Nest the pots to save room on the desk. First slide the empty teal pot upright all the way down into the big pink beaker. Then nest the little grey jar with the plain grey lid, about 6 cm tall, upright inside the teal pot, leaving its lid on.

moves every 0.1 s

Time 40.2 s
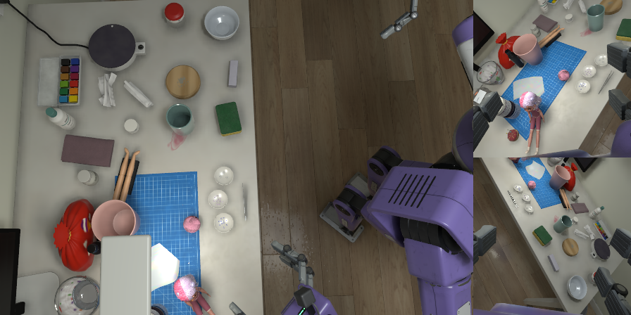C580 R564680356431555452429466562128e657707416 L510699222435560546566515573128e609713161

L500500500500500500460
L498498503501501500460
L496496507504503500460
L491493513507506499500
L487489520510508499460
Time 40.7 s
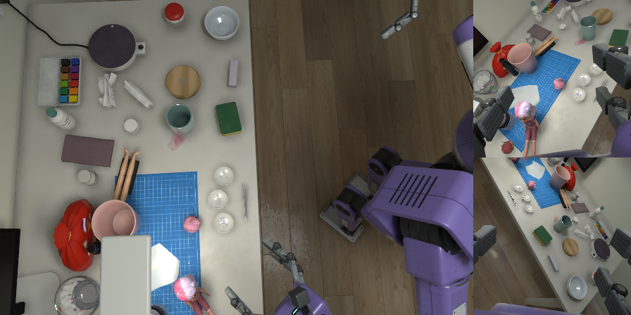C580 R564680356431555452429466562128e657707416 L508697225438558553570511571104e605713161

L484486525513510499460
L483485528514512499471
L481483530515512499500
L479482532515511498500
L477481533516510498500
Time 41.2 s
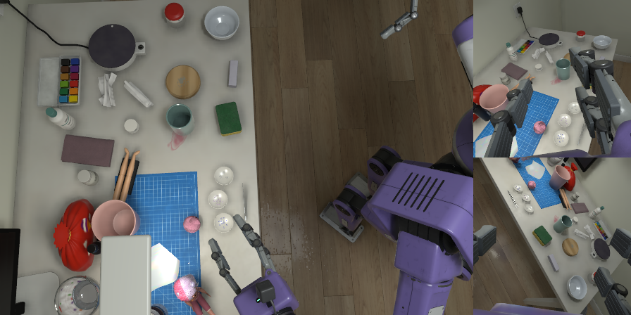C580 R564680356431555452429466562128e657707416 L496687243455540580584490553055e584716162

L475479535516509497500
L474479539515508496500
L474482543514507496500
L475486545513506496500
L477490547511505495500
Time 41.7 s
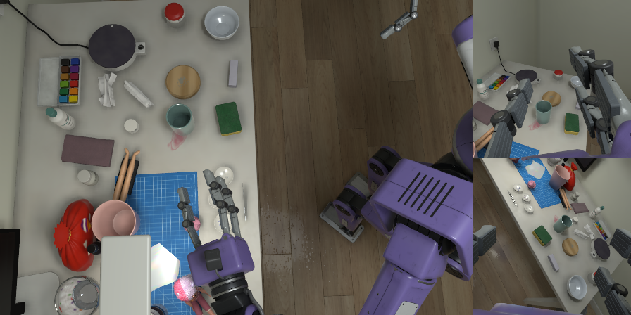C580 R564680356431555452429466562128e657707416 L482678266471520594589470534055e559716170

L481495549508504494500
L484501551506503494500
L487507551504503494500
L490512551503502493500
L491517550501501493500
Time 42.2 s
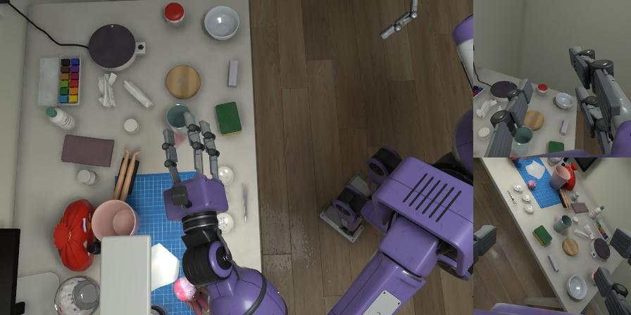C580 R564680356431555452429466562128e657707416 L475680291479515597587458526055e541709179

L492522548500500493500
L493527546499499493500
L493531543497498493500
L490535539496496494500
L487539535495494494500
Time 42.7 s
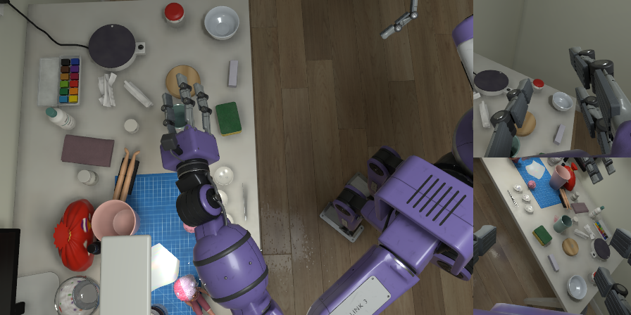C580 R564680356431555452429466562128e657707416 L469697318478522595579447530055e528697188

L483543528493493494500
L480544522492491495500
L481536513493491497500
L488521504495495499500
L494510499497497500500
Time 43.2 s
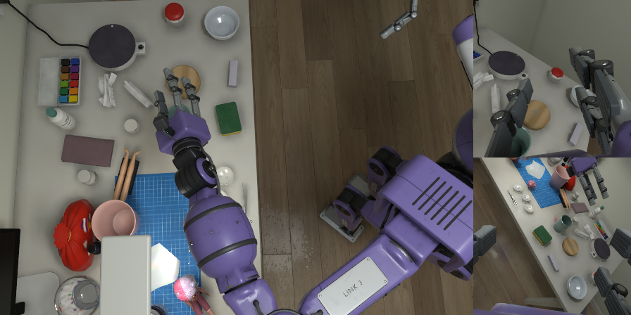C580 R564680356431555452429466562128e656707416 L460714326469533589571447545055e520677199

L496507498498498500500
L496508501498498500500
L496507502498498499500
L496506500498498499500
L495506499498498500500
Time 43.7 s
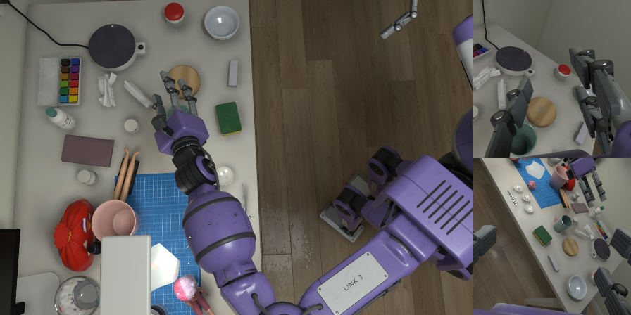C580 R564680356431555452429466562128e657707416 L458717326466536586569448550055e519672202

L495506500498498500500
L495506500498498500500
L495506499498498500500
L496507499498498499500
L496506499498498499500
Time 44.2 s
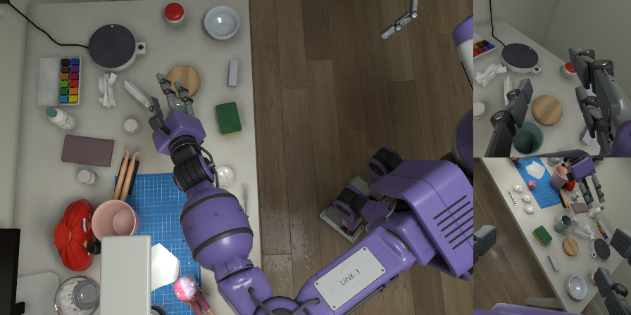C580 R564680356431555452429466562128e657707416 L456721326463539584567449553055e518670204

L496506500498498500500e498498503
L493508499498496500500
L483514494495493500500
L474525487491490500500
L467527481489487501500
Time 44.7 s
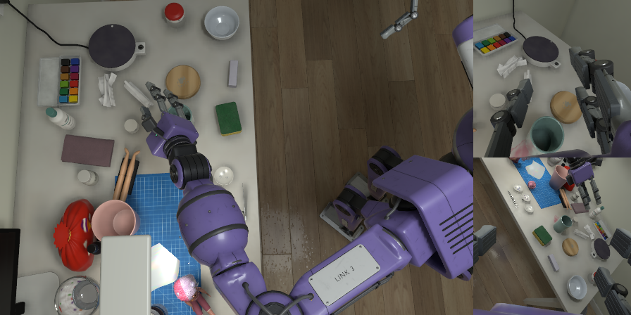C580 R564680356431555452429466562128e657707416 L447729322454548575560455566055e516674206

L463527477488486501500
L463524472488486502500
L465521468487486502500
L467518464487485501500
L468514460487485501500
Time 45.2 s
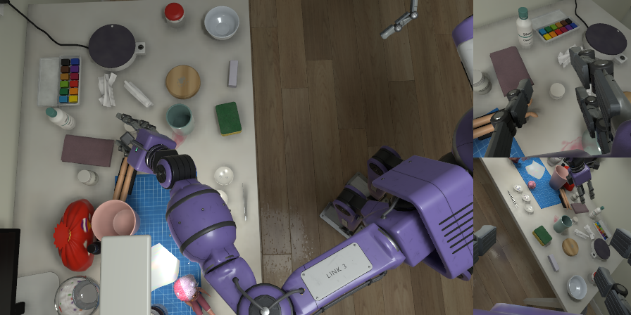C580 R564680356431555452429466562128e657707416 L427741305436561547540475588055e513682208

L468511457486486501500
L469509456486486501500
L471513459488487501500
L471518464489488501500
L472524474491491501500e493520513
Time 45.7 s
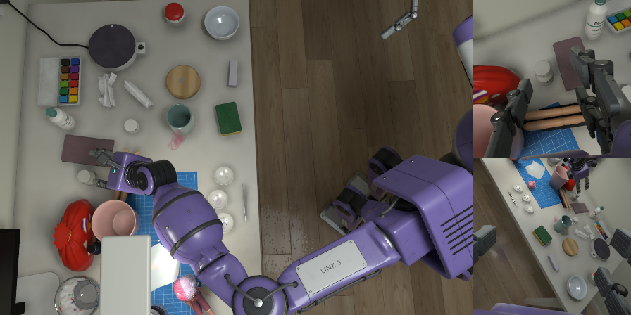C580 R564680356431555452429466562128e657707416 L411749283427567516518496598055e511688212

L476529486495495501500e491523517
L482528495497497501500
L487523499
L493515501
hold
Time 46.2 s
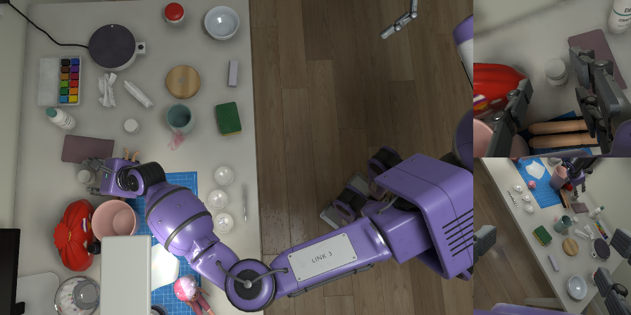C580 R564680356431555452429466562128e657707415 L403761281426567510514500599055e508698218

hold
hold
hold
L494504501
L489507503
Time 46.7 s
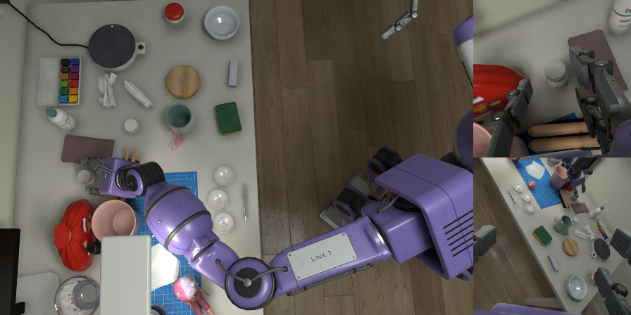C580 R564680356431555452429466562128e657707415 L401761281426567510514500599055e508699219

L487509504
L486510504
L486510503
L488509502
L489508502
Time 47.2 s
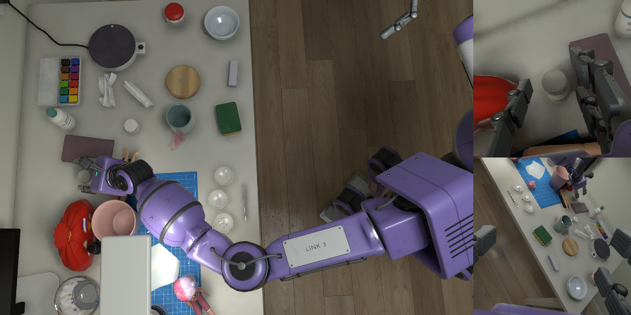C580 R564680356431555452429466562128e657707415 L394767283426567510514500599055e506706227

L491509502
L491509501500500500500
L492508501
L495504501
hold
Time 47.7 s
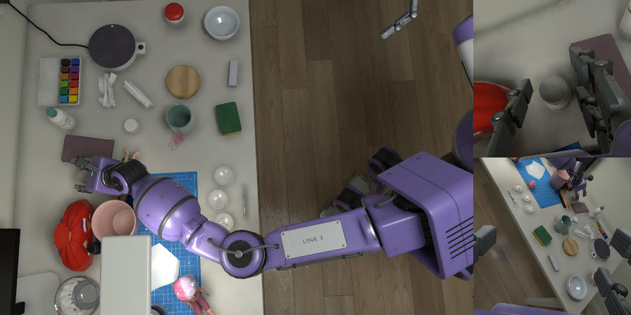C580 R564680356431555452429466562128e657707415 L390770284427567511514500599055e505709233

hold
L500500499
hold
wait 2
L499500500
hold
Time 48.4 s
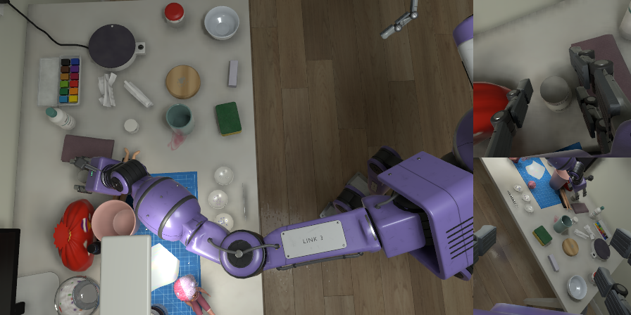C580 R564680356431555452429466562128e657707415 L390770284426567510514500599055e505709233

hold
hold
L501499500
L502497499
L502497499
L501499500
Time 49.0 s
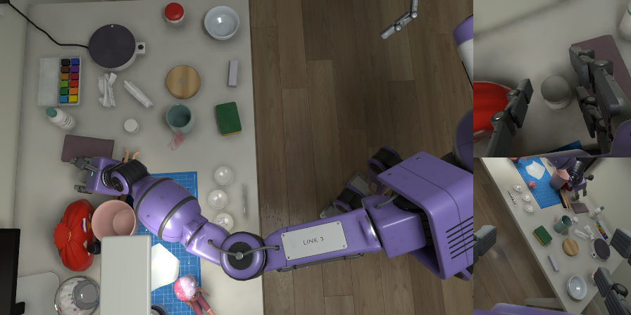C580 R564680356431555452429466562128e657707415 L391769283426567510514500599055e505709232

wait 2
L500500500500500500460
L500500500500500500460
L500500500500500500460
hold
L500500500500500500460
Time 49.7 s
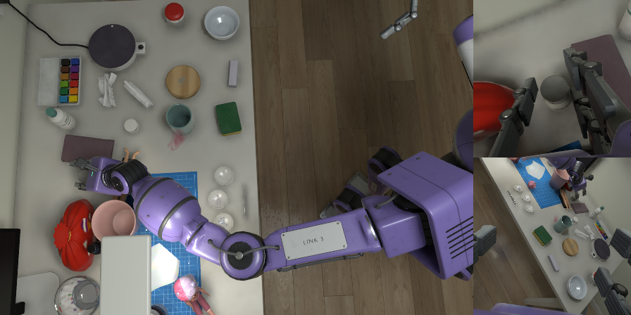C580 R564680356431555452429466562128e657707415 L391770283427567510514500599035e505709232

L500500500500500500460
L500500500500500500490
L500500500500500500490
L500500500500500500490
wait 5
L502492500
L505484500
L510475503500501500500
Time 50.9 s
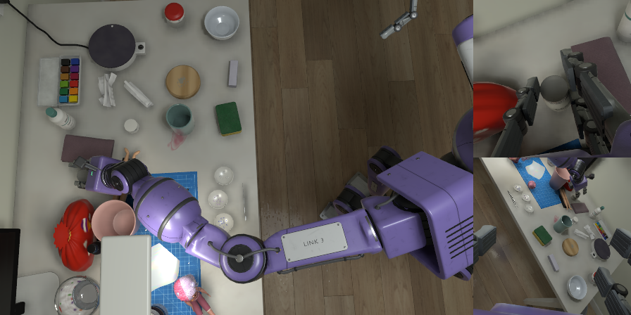C580 R564680356431555452429466562128e657707415 L392766284426567510514500599035e505707230

L515472509500502500500
L519479523500504500500
L522491537500506499500
L523498545500507499500
L523499546501507500500e497502510
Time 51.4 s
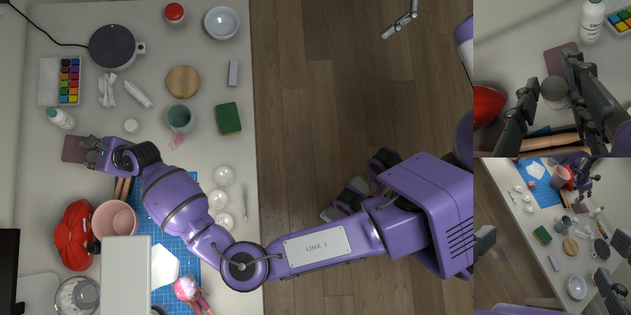C580 R564680356431555452429466562128e657707415 L402758298428567516523500597035e505703228

L524499546501507500500
L526500545500507500500
L527500544500508500500
L530501542500508500500
L533499539500508500500
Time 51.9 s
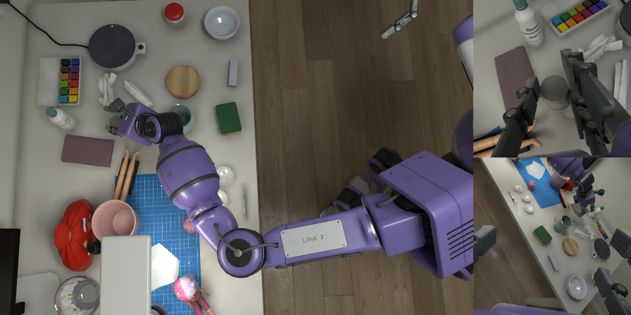C580 R564680356431555452429466562128e657707415 L415758320430567526535500594035e504706235

L537500537500508500500e499503507
L540500532500508500500e499501504
L542500528500508499500e500503502
L544500525500508499500e501503499
L547500521500507499500e501503499
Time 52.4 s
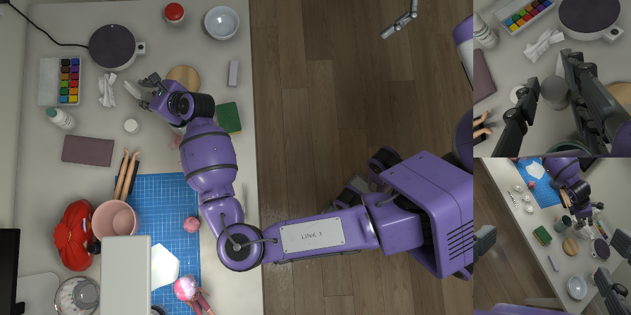C580 R564680356431555452429466562128e657707416 L439757340435567537549500587035e504708237

L549501517500507500500e501503498
L549501515500507500500e501502497
L549500513500507499500
L549500512500507499500
L549501512500507500500
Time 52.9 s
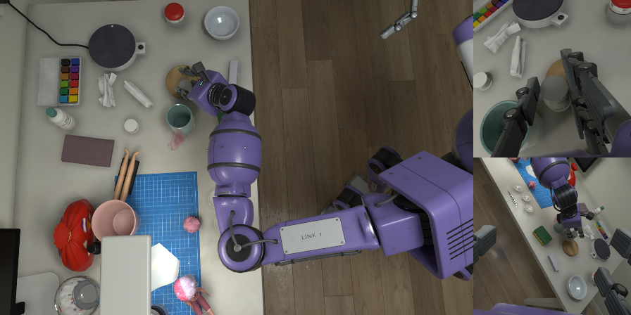C580 R564680356431555452429466562128e657707415 L466757348441567545560500580035e504710236

L546503512500507500500
L532511509500505499500
L518521505500503499500e502511504
L507523502
L502520500
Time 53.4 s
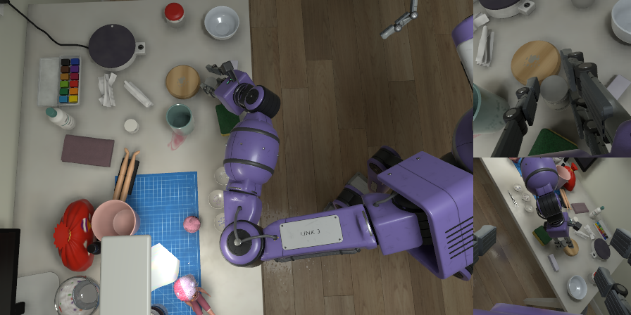C580 R564680356431555452429466562128e656707416 L482764352445567549566500575035e505716238

L500514499
L500510500
L500505500
hold
hold
hold
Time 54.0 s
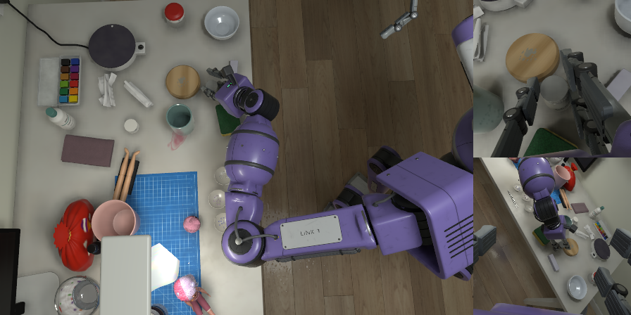C580 R564680356431555452429466562128e656707416 L482769352445567549566500575035e506719238

hold
L500500500500500501540
L500500500500500501540
L500500500500500500540
L500500500500500499540
L500500500500500500540
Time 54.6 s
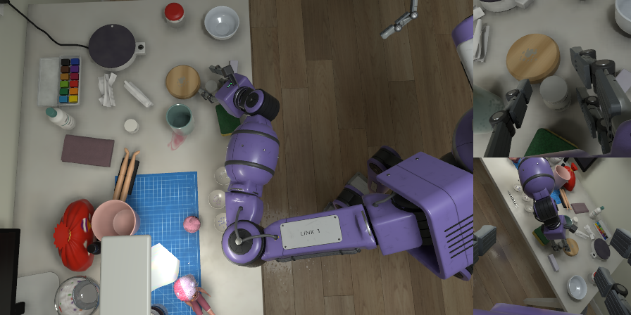C580 R564680356431555452429466562128e656707416 L482769352445567549566500575067e506719238

L500500500500500500540
L500501500500500500540
L500500500500500500529
hold
hold
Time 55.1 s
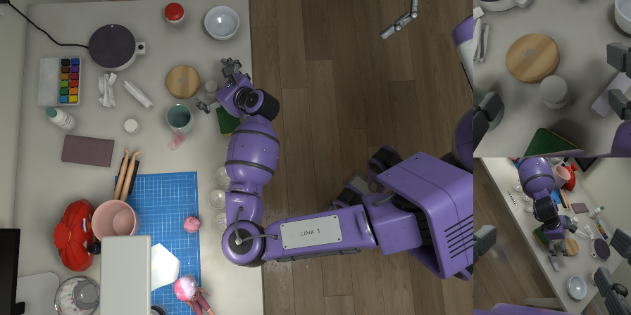C580 R564680356431555452429466562128e656707416 L482769352445567549566500575127e506719238

hold
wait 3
L501496498
L505489496
L508480492
L509473487499501500500e496477488
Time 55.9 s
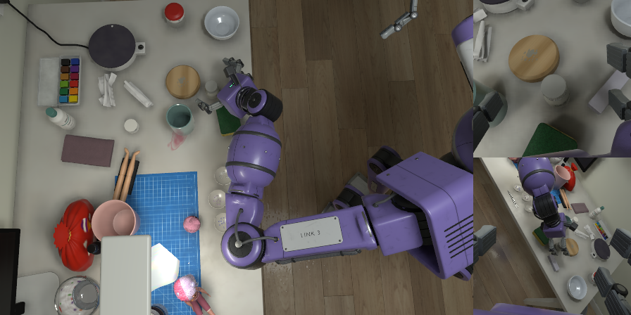C580 R564680356431555452429466562128e656707416 L484765350444567549566500575127e506716236

L505473480497505498500
L496479471494510495500
L489486466492514494500
L485490466491516493500
L482493466491516493500
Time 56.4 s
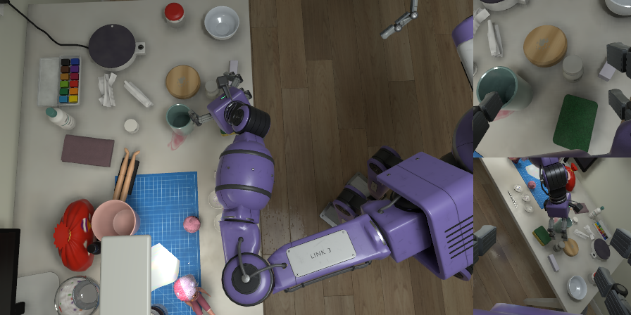C580 R564680356431555452429466562128e657707416 L481755334460577550580502560127e507694220

L480494465492516494500
L479497465495517495500
L478501466501518497500
R500500500 L478504469506516499500
L480505475509513501500
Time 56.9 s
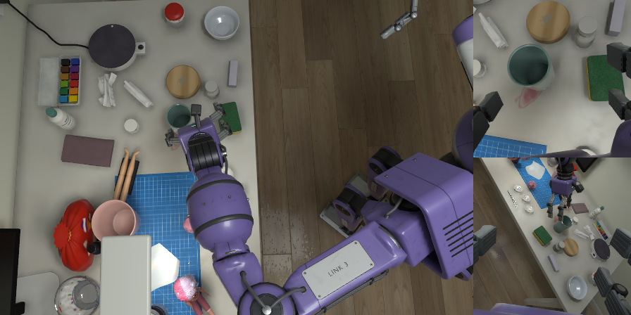C580 R564680356431555452429466562128e657707416 L470754316482580557595498532127e514677208

L482507481510512503500
L484510484512511504500
L485513486513509503500e503518491
L486518491514508503500e503539488
L489523496514507503500
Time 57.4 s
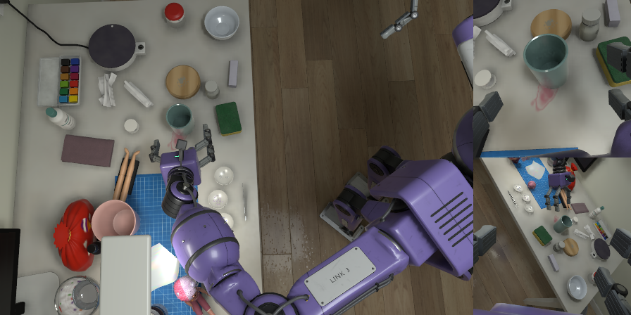C580 R564680356431555452429466562128e657707415 L461760308491565576599499513127e516684203

L493523500512504503500
L497520504509501502500
L500511504505500501500
L501504502
hold
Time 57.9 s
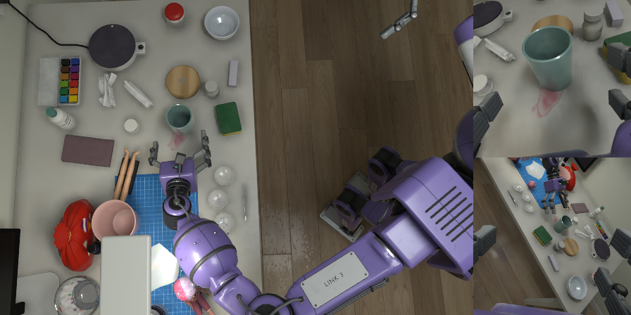C580 R564680356431555452429466562128e657707415 L459768308493553584600500509127e518702201

hold
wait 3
L501500501
hold
hold
L499503507502500500500
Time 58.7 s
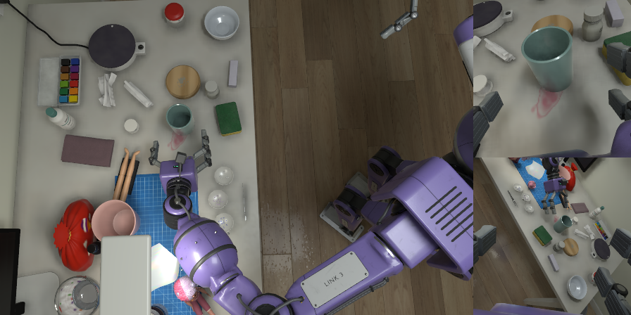C580 R564680356431555452429466562128e657707415 L460768309492553584600500509127e518701201

L499508515504500500500
L498513522506500501500
L497514527506500501500
L498512527506500500500
L498508524505500501500
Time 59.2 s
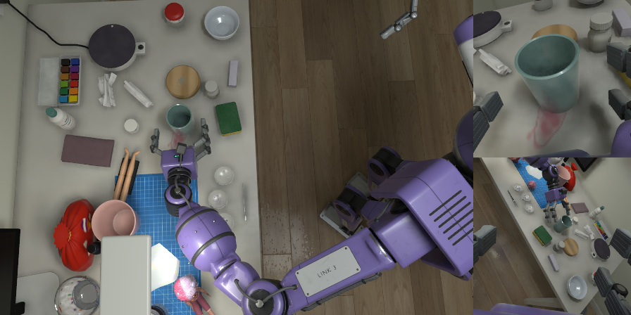C580 R564680356431555452429466562128e657707415 L459774319493546589600500508127e517716208

L499507519504500501500
L499505515503499500500
L499503508
L500500503
hold
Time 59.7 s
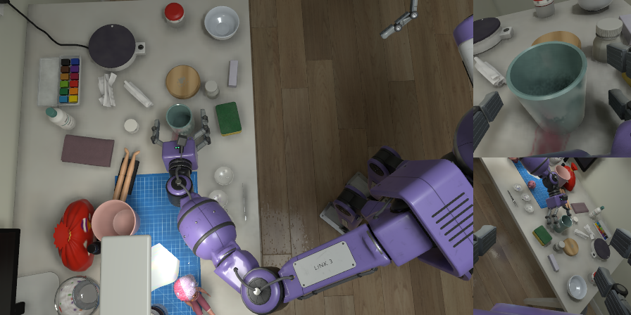C580 R564680356431555452429466562128e657707415 L458777327492541591600500509127e517722213

hold
L500500500500500500460
L499500500500500500460
L500500500500500500460
L500500500
hold
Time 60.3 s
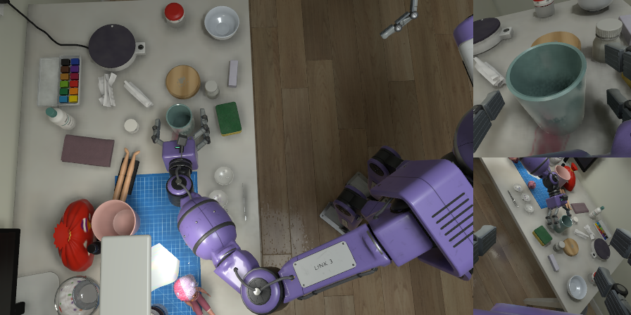C580 R564680356431555452429466562128e657707415 L458776327492541591600500509119e517722213

L500500500500500500460
L500500500500500500460
L500500500500500500460
L500500500500500500460
L500500500500500500460
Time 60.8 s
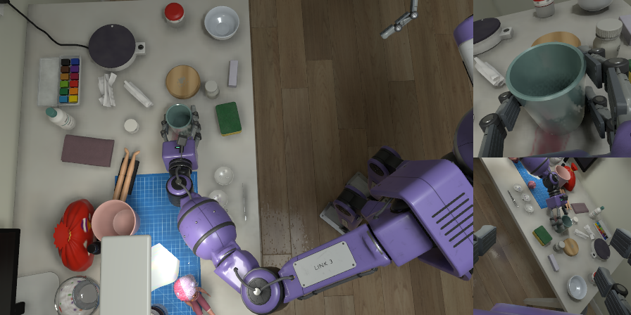C580 R564680356431555452429466562128e657707415 L458776327492541591600500509072e517722213

L500500500500500500490
L500500500500500500490
L500500500500500500490
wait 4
R495502496501501498460 L500493498
R490505492502503495460 L501485495
R483508486503505491460 L502475492500501500500
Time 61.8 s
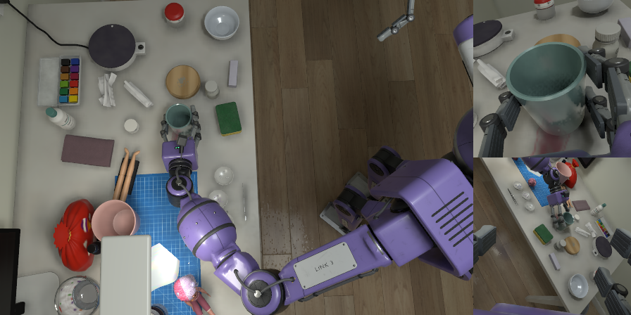C580 R562681354433558454429468563128e654704416 L458773326492541591600500509072e517720211

R478511481504507488500 L507470489
R473512478505508486460 L516467487501502500500
R471513476505509485460 L526469485501503500500
R471513476506510484460 L533470485500504500500
R471513476506510484460 L537471485500504500500e510464477
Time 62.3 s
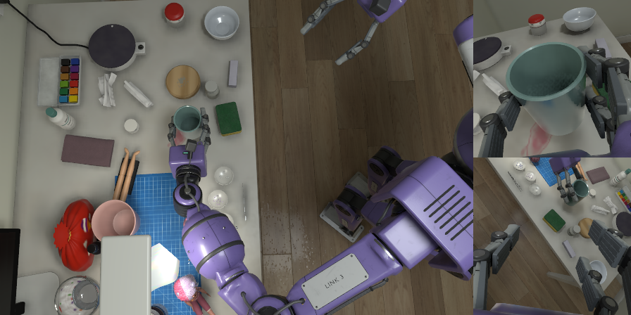C580 R547688342445578469433481572078e627688413 L469757319495541591600500506072e520704199

R471514476506509485460 L539472486501504499500
R471514475505509485473 L539472486501505499500
R471513475505509485500 L538471486501505500500e519480476
R471514476506509484500 L538472485500505500500
R471514475506509484500e456479461 L538472484500504500500
